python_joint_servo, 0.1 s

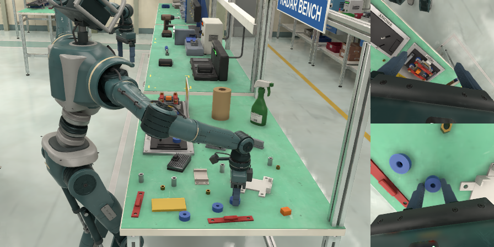R joints 103 97 -125 90 -91 68 -147, 305 -587 868, 0 1 -100, 64 77 1, 38. L joints -15 127 37 123 -51 84 -132, 328 256 1162, 0 0 -100, 0 100 0, 110. Torso joints 430. Base. Camera -500 -1425 1619, 53 75 -39, 83 -56 3
right.servo_j([1.805, 1.695, -2.186, 1.568, -1.587, 1.192, -2.560])
right.gripper.move(0.038)
left.servo_j([-0.270, 2.212, 0.651, 2.153, -0.894, 1.467, -2.298])
left.gripper.move(0.110)
torso.move(0.430)
base.move(0.000, 0.000, 0.000)

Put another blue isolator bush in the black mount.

right.servo_j([1.805, 1.694, -2.186, 1.568, -1.587, 1.191, -2.560])
right.gripper.move(0.000)
